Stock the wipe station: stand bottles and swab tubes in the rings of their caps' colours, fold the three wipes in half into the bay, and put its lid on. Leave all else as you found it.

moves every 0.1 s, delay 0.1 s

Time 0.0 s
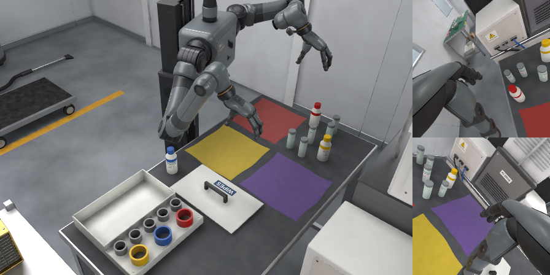C539 R531713517499600500592501460096t517487622i529606624m506607625r482607621e463736544 L609699609501600500408500540096t517513622i529394623m506393625r482393621e603674706

hold
L502500506
L504500514
L508500525
L511500535
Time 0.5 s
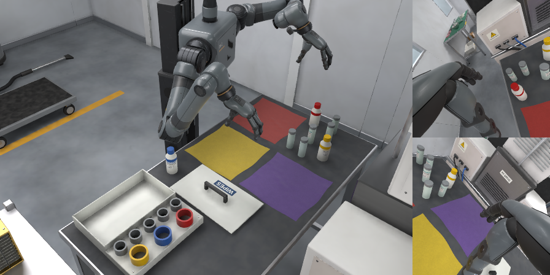C539 R531713517499600500592501460096t517487622i529606624m506607625r482607621e463736544 L611699612501600500409500541096t517513622i529394623m506393625r482393621e603675709

L513500541
L514500545
L515500546
L515500547e463485548
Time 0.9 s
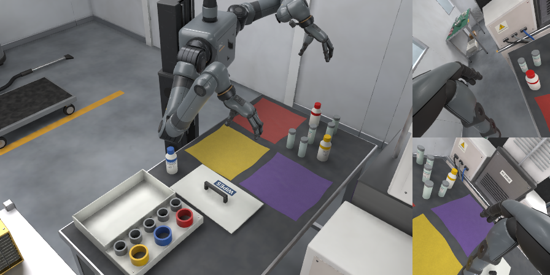C539 R531713517499600500592501460096t517487622i529606624m506607625r482607621e463736544 L616699631501600500409501540096t517513622i529394623m506393625r482393621e595674727

L515500547e457479545
L515500546
L514500543
L512500539500500501500
